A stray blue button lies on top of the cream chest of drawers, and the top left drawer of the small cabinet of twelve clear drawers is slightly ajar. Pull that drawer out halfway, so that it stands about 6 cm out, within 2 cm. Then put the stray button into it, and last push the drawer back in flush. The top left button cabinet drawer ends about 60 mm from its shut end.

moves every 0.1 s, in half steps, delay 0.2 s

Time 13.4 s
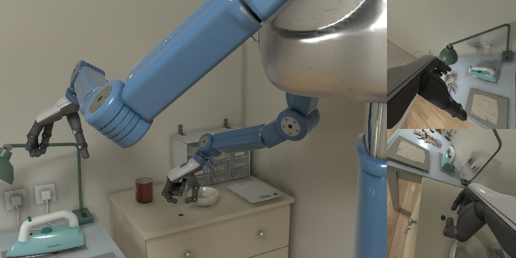C514 R483691675500600500400500503014t525542654i525592657m509562605r485557594l469555585e586588606 L393607588500600499595500470136t521515675i530352677m506351678r482350673l460353646e463551472

hold
R500512498
R498528498
R496544498
R496548498
R496542496
R500530496
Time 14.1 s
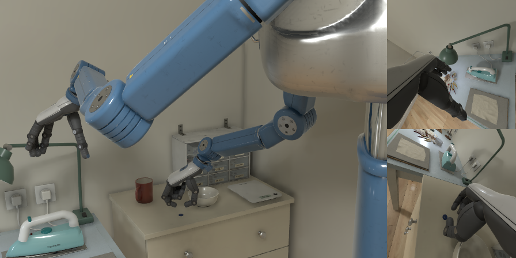C514 R482697675500600500400500503014t525542654i525592657m509562606r486557594l470555585e581587608 L393607587500600499595500470136t521515675i530352677m506351678r482350673l460353646e463551472

R500520496
R502514496
R502508496
hold
hold
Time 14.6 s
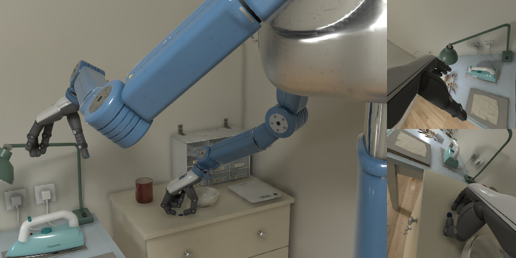C514 R481704675500600500400500503013t525542654i525591655m509562606r486557594l470555585e577586610 L393607587500600499595500470136t521515675i530352677m506351678r482350673l460353646e463551472

Rt499499501
Ri499501502
R504504494
R504502494
R504500496i499501503
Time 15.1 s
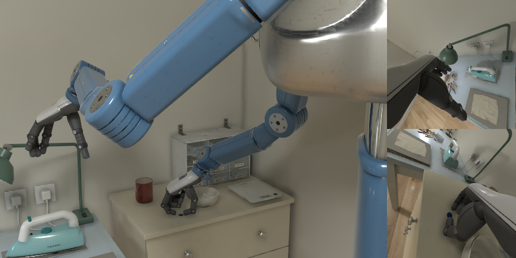C514 R481704675500600500400500503013t525542654i525591655m509562606r486557594l470555585e577586610 L393607587500600499595500470136t521515675i530352677m506351678r482350673l460353646e463551473

hold
Ri499502502
Ri499502502
hold
Rt501502500i500499501
Rt501505499i501495500
hold
Rt500504500i500495500
